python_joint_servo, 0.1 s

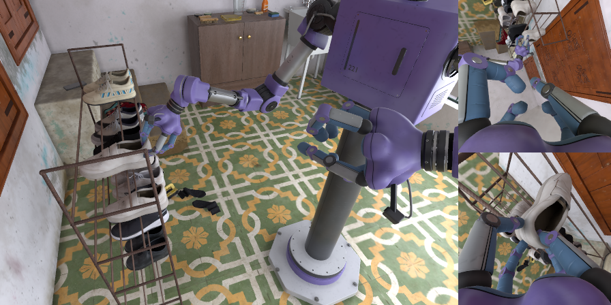R joints 18 18 99 34 -94 135, 716 -411 938, 62 -18 -76, -27 -96 1, 63, tips 0 -41 178, -4 -1 173, 1 42 177, -36 -1 176. L joints 28 34 116 122 -100 -66, 571 154 1241, 32 -87 -38, 81 46 -37, 14, tips 0 0 179, 34 0 132, 0 -34 132, -34 0 132. Camera 930 397 1562, -45 -62 -64, -81 58 1
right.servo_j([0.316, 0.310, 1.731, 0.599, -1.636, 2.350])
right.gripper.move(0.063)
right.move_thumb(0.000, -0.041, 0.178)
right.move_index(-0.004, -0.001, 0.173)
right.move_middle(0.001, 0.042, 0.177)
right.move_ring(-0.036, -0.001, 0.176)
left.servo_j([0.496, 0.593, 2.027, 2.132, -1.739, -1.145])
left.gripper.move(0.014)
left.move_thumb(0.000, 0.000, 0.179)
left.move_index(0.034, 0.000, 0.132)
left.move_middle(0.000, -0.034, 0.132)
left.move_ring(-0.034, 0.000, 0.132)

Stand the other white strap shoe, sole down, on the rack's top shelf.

right.servo_j([0.310, 0.304, 1.729, 0.582, -1.619, 2.340])
right.gripper.move(0.064)
right.move_thumb(0.000, -0.043, 0.178)
right.move_index(-0.002, -0.001, 0.173)
right.move_middle(0.001, 0.044, 0.177)
right.move_ring(-0.038, 0.000, 0.176)
left.gripper.move(0.015)
left.move_ring(-0.035, 0.000, 0.132)
